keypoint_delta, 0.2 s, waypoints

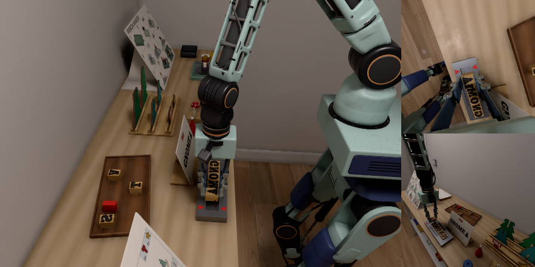R 48 614 635, 0 100 0, -100 0 7, 33. Base. Camera 1489, 2 57 82, 100 -3 0

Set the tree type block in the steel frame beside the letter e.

R502513492468500503534500498 B500500500
